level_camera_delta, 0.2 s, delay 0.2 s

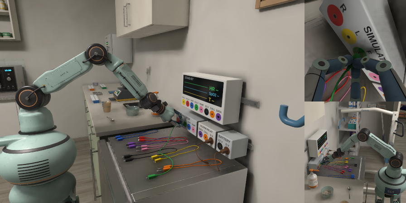R 165 398 1063, 74 61 28, 59 -39 -71, 4, tips 0 -14 145, 3 1 141, -11 7 146. Base. Camera 483, 0 24 97, 100 0 0

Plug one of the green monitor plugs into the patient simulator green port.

R502499499500500499496t500507497i499499499m508491495
